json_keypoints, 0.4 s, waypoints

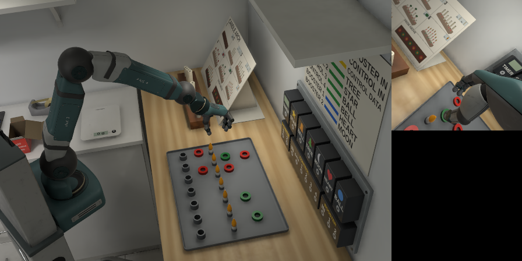R 576 -185 114, 0 0 -100, 93 -37 0, 46, tips 15 16 125, 24 77 125, 7 78 125. Base. Camera -260 -1078 1131, 49 59 -64, 73 -68 -7
{"arm": {"points": [575.8, -185.6, 234.5, 545.8, -172.8, 114.4, 607.0, -197.3, 114.6], "thumb": [14.5, 16.4, 124.6], "index": [24.0, 76.9, 125.1], "middle": [6.9, 77.7, 125.3]}, "base": [0.0, 0.0, 0.000]}

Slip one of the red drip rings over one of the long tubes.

{"arm": {"points": [537.5, -278.9, 198.4, 508.9, -261.7, 78.4, 565.2, -296.7, 78.3], "thumb": [14.6, 16.1, 124.6], "index": [24.0, 77.0, 125.1], "middle": [6.9, 77.8, 125.3]}, "base": [-0.2, 0.0, 0.000]}
